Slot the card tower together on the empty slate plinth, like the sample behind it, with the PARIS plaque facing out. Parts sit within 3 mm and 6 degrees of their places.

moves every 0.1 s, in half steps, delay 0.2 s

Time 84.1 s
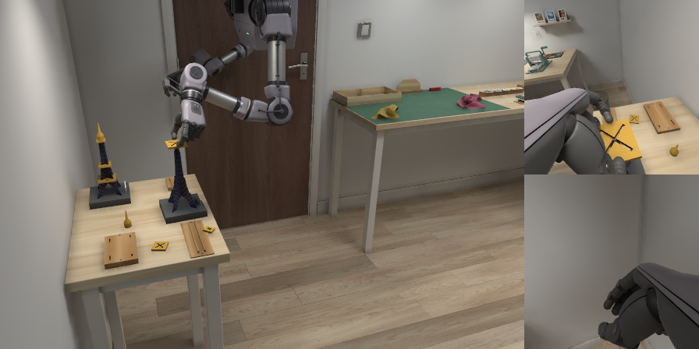C525 R393632759480576439405500530019t515530624i522563626m505564626r489540566l473538559e492580828 L433622562458589483455495589032t516486610i524421611m505455563r488457556l472460551e510615618

L500500500t500492499
hold
hold
L500502500
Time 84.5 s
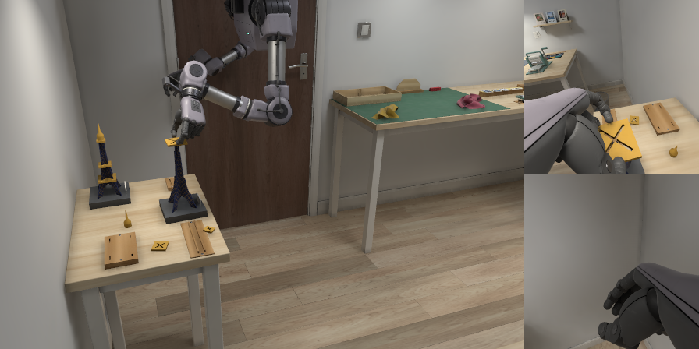C525 R393632759480577439405500530019t515530624i522563626m505564626r489540566l473538559e492580828 L433621562458589483455495589032t516486610i524421611m505455563r488457556l472460551e510615617

L500506500
L500510500
L500512500
L500510500
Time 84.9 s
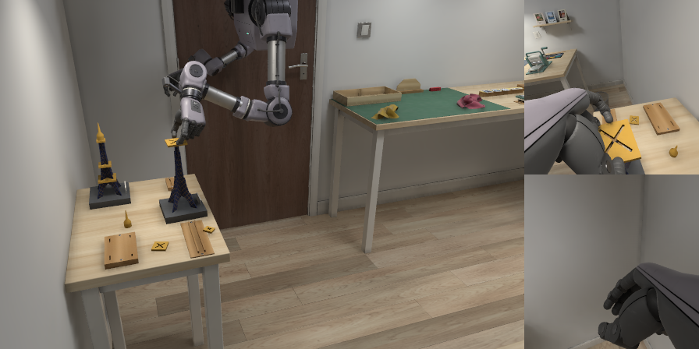C525 R393632759480576439405500530019t515530624i522563626m505564626r489540566l473538559e492580828 L433621562458589483455495589032t515486610i524422611m505455563r488457556l472460551e510615618

L500508500
L500506500
L500506500
hold
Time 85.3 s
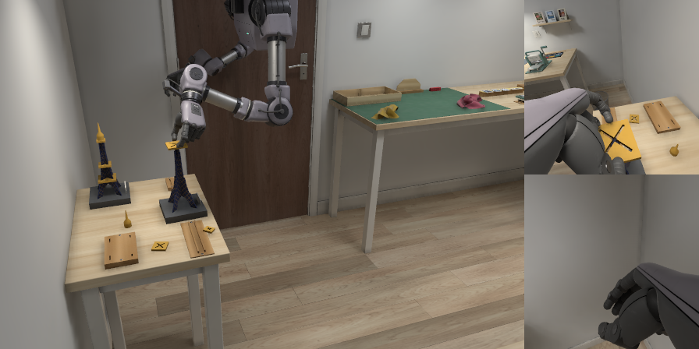C525 R393632759480577439405500530019t515530624i522563626m505564626r489540566l473538559e492580828 L433623562458589483455495589032t515486610i524422611m505455563r488457556l472460551e511616619

hold
hold
L500504500
L500510500
